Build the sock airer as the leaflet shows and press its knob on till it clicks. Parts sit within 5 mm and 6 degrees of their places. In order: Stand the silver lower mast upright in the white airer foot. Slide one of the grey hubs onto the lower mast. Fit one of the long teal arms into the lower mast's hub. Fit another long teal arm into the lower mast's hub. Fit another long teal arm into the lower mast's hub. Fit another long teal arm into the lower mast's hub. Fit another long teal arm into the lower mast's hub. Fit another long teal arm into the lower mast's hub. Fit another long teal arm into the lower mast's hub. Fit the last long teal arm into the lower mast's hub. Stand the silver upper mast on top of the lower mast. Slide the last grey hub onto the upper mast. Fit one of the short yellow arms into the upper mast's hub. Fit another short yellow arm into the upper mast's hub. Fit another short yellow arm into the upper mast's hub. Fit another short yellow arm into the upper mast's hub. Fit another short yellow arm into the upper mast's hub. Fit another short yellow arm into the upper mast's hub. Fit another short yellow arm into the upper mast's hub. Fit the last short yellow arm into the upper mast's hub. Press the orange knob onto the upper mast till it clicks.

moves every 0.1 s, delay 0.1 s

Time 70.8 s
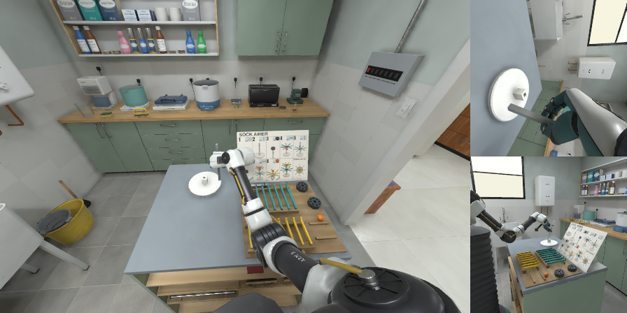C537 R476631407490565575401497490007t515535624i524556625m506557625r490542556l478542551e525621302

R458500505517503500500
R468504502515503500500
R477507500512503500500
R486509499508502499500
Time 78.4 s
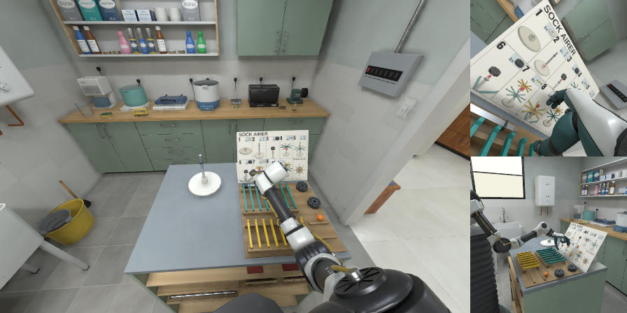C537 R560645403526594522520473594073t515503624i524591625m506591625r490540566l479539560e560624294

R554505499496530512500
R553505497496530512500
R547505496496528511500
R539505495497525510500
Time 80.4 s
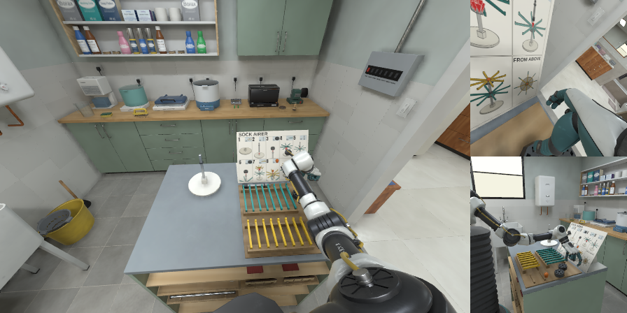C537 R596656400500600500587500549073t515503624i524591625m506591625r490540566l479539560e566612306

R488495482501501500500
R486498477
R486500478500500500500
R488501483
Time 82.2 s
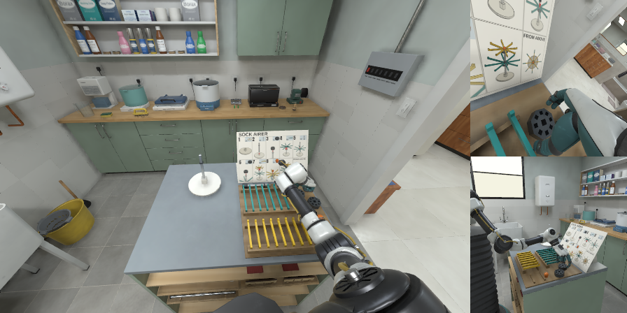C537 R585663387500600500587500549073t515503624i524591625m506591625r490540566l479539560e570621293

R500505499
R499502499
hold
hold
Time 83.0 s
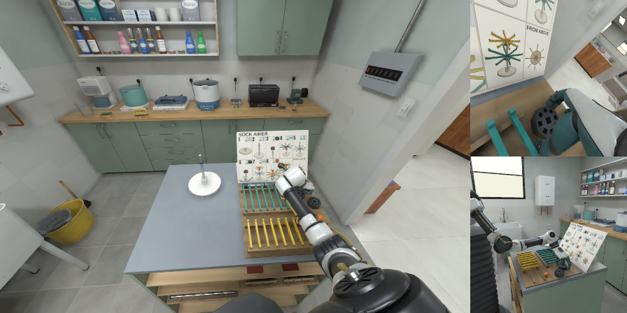C537 R586667387500600500587500549072t515503624i524590625m506590625r490540566l479539560e568622293

Rt500505500i500495500m500495500
Rt500505500i500495500m500495500
Rt500505500i500495500m500495500
Rt500504500i500495500m500495500
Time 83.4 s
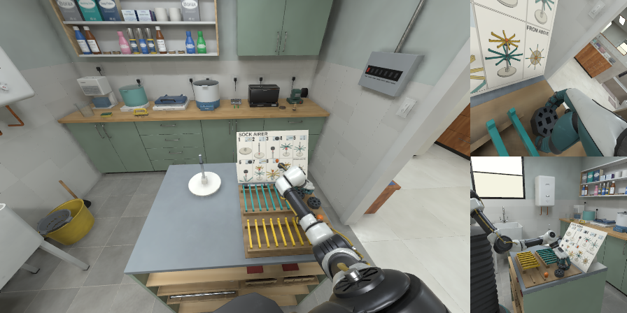C537 R586667387500600500587500549058t515510624i524583625m506583626r490540566l479539560e569622293

Rt500502500i500499500m500499500
Rt500507500i500498500m500498499r500500499l500500499
Rt500512499i500496500m500496499r500500497l500500497
R499494499t500513499i499495500m500495499
R499488499i499493500m500494499r500500497
R499479501500499499500t501512499i499493499m500493499r500500497l501500498
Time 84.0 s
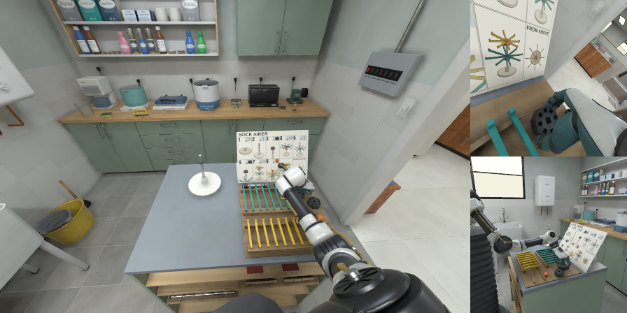C537 R586666387500600500587500549055t515512624i524582626m506582625r490540563l479540557e569622293

R498471504499495499500l501501498
R490464510498489499500r500500497l501501498
R478462514498484499500l500500498
R465464516498481500500r500501497l500500498
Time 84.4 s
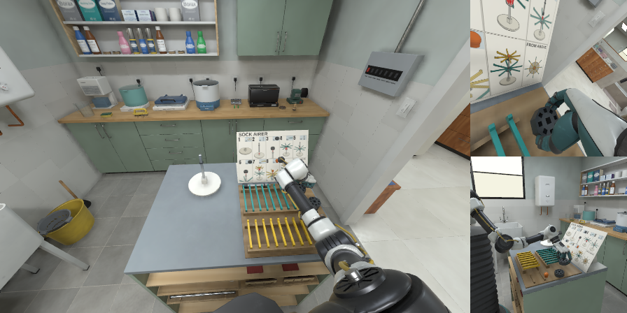C537 R584655389501600499583500556054t515512624i523581625m506581625r490540560l479540555e570619295

R453467517499479501500
R446471517499479502500r500501498l500501498
R443474516499480502500
R442476515499480502500
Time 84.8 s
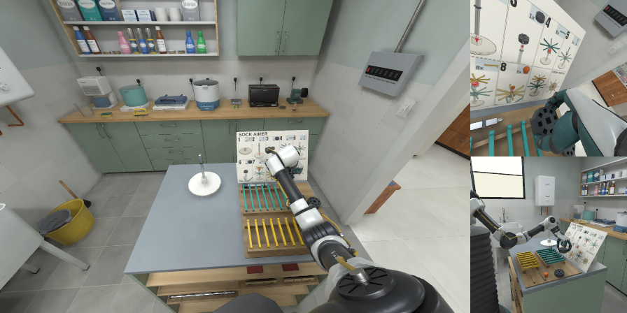C537 R566642397501600497563502578054t515512624i523581625m506581625r490541558l479541553e561618302

R442477513500479503500i500494500r500501499l500501499
R443477512500480503500
R442477511500480502500
R441477510501480502500r499501499
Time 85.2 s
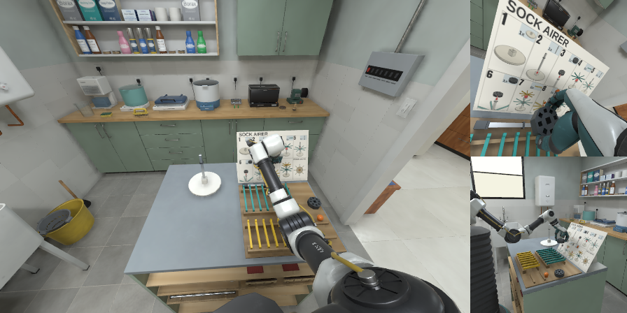C537 R538632404498600495534505594055t515512624i524581625m506581625r490542556l478542551e540614311

R441477509501480502500
R442477508500480502500
R441477507500479502500
R441477506501478502500
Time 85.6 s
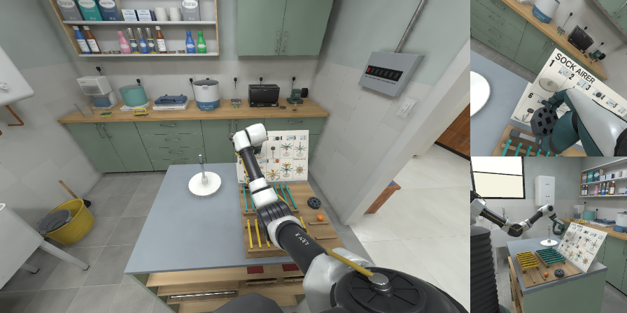C537 R513622409497600495503505600055t515512624i524581625m506581625r490543556l478542551e524606316

R441477505502478501500
R440476503502477501500
R440476502502476501500
R441478500502475500500
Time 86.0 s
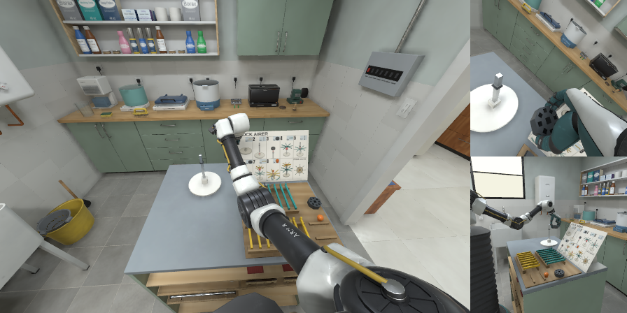C537 R491615411498600495474504597055t515512624i524581625m506581625r490543556l478542551e514598319

R445482498503476500500
R452488496503478500500
R460495495502480500500
R468501495502483500500
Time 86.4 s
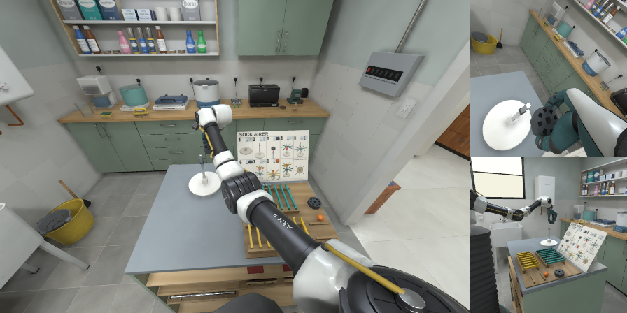C537 R468608412500600498442501582055t515512624i524581625m506581625r490543556l478542551e503584321

R477506496502487500500
R486508497501491500500
R494506498
R499503498
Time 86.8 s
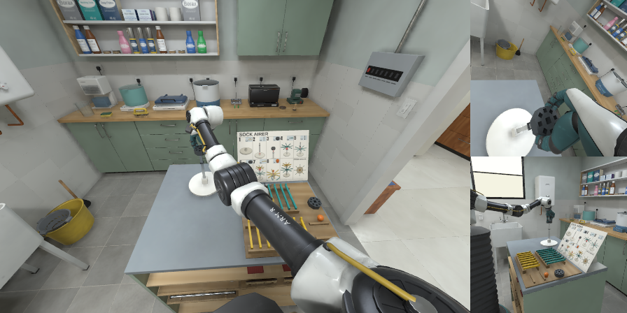C537 R458610411501600500427501568055t515512624i524581625m506581625r490543556l478542551e500577322

R500501497
hold
hold
hold
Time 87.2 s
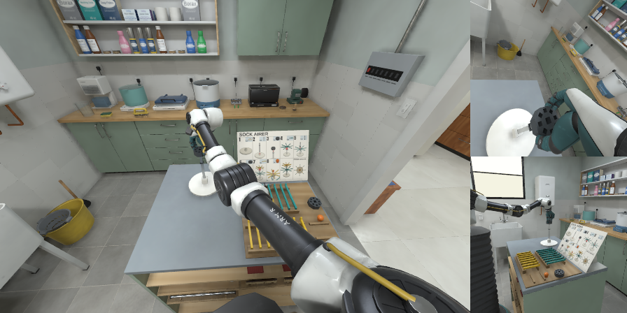C537 R457612411500600500426500568055t515512624i524581625m506581625r490543556l478542551e500578322

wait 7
R500499499500499501500
R499500499499499501500
R500501499
R500501499
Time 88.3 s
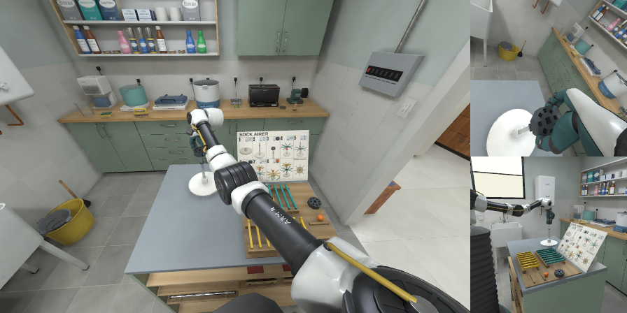C537 R457613411499600499426500567055t515512624i524581625m506581625r490543556l478542551e500577322

R500502498
R499502498
R499503498
R500503498
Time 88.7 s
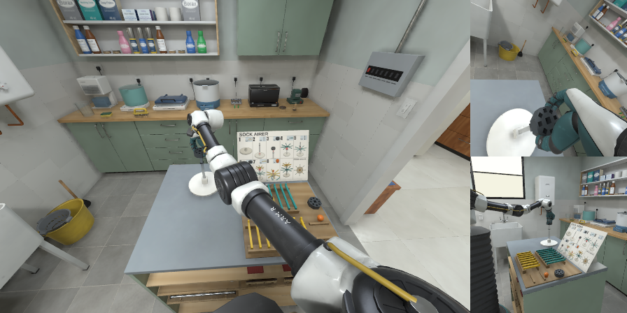C537 R457614411499600499426500567055t515512624i524581625m506581625r490543556l478542551e500577322

R500503498
R500503498
R500504498
R500504497
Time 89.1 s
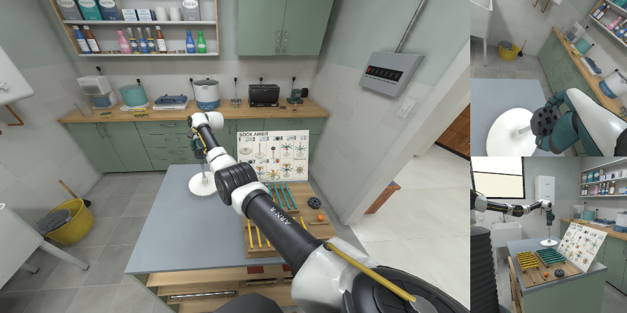C537 R457617411499600499426500567055t515512624i524581625m506581625r490543556l478542551e500578322

R500503497
R499503498
R499503498
R500503498
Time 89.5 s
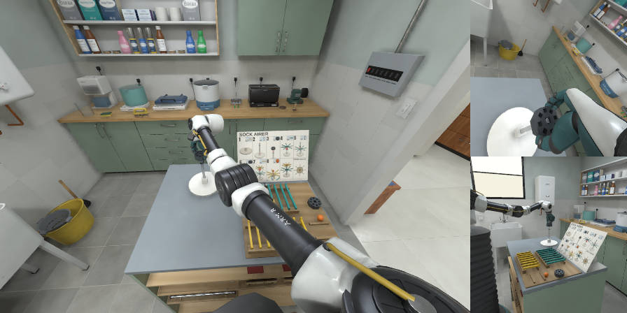C537 R457619411499600499426500567055t515512624i524581625m506581625r490543556l478542551e501579322

R500503498
R500503498
R500503497
R500503497
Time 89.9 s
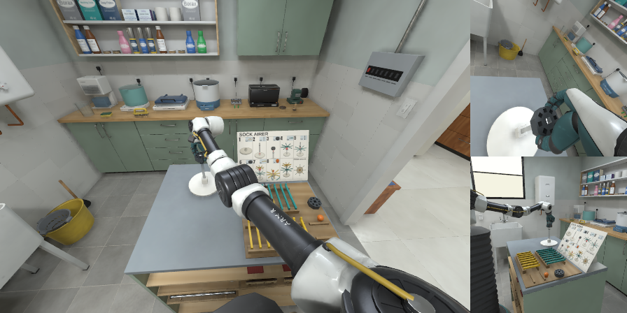C537 R457622411499600499426500567055t515512624i524581625m506581625r490543556l478542551e501580321

R499503498
R499503498
R500503498t502512499m500494499
R500503498
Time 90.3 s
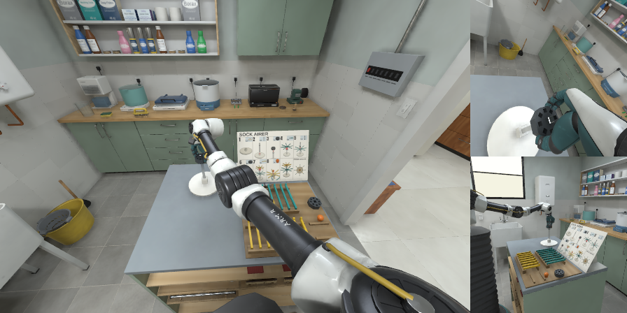C537 R457624411499600499426500567055t516512624i524581625m506581625r490543556l478542551e501580321

R500504498
R500502498
R500501498
hold
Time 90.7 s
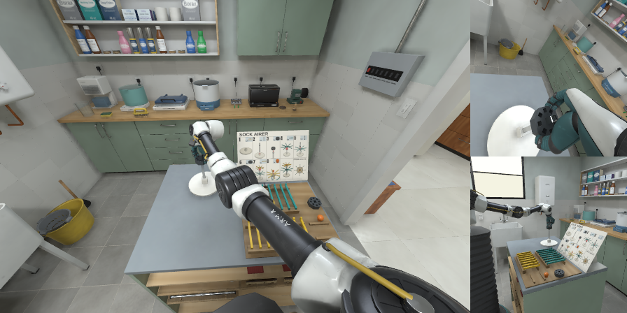C537 R457625411499600499426500567055t517511624i524581625m506581625r490543556l478542551e501580321

hold
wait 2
R500498497
hold
R500498497t499512499
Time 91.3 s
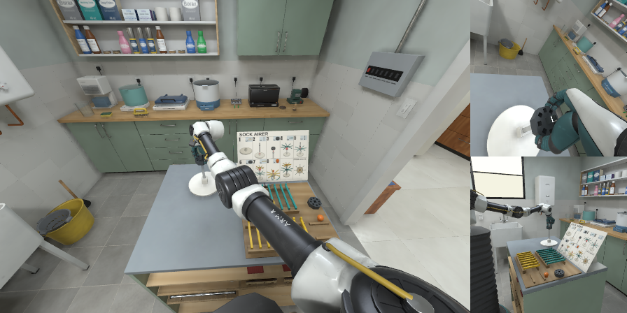C537 R457626411499600499426500567055t517511624i524581625m506581625r490543556l478542551e501580321

R500497497
hold
hold
R499499498t501510499i499495499m500496499
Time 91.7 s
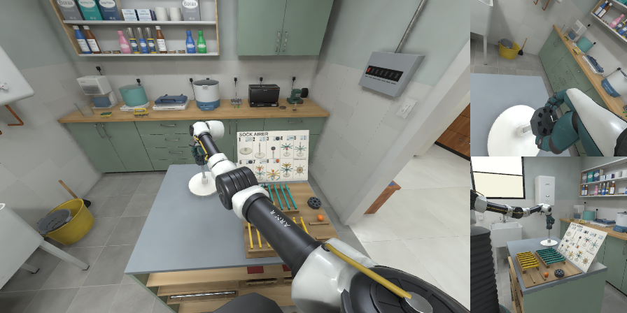C537 R457626411499600499426500567055t515512624i524581625m506581625r490543556l478542551e501581321

R499500498t500504500i500498500m500498500
Rt500499500i500501500m500501500
Rt500497500i500503500m500503500
Rt500495500i500505500m500505500
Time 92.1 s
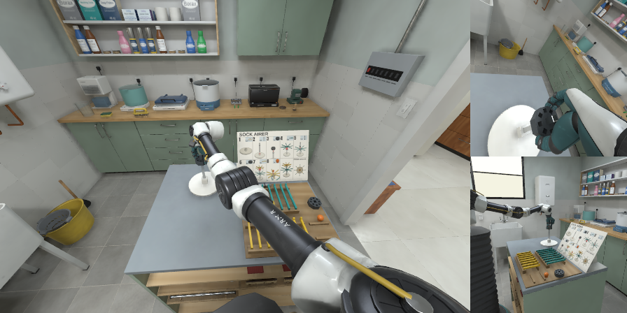C537 R457626411499600499426500567057t515510624i524582625m506582626r490543556l478542551e501581321

R500497497t500493500i500507500m500507500r500498503l500500502
R500494497t500496500i500505500m500505500r500498506l501498505
R500490498r500499505l500499503
R500484498r500500503l501498505
